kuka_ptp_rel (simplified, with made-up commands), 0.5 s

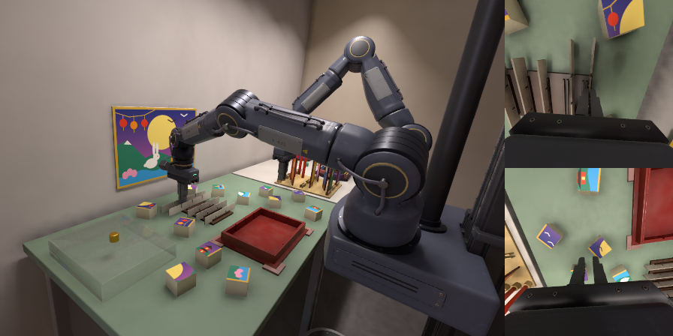R joints -16 39 -6 108 -25 40 31, 440 -130 118, 0 0 -100, 0 100 0, 14. L joints 2 80 12 35 -34 69 -73, 679 161 31, 0 0 -100, 100 6 0, 2. Torso joints 542. Base. Camera 27 704 404, 53 -80 -27, -81 -58 10

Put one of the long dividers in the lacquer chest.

L: PTP_REL {A1 -0.77, A2 -5.67, A3 0.06, A4 5.48, A5 0.45, A6 0.83, A7 1.49}
L: GRIP(0.2)
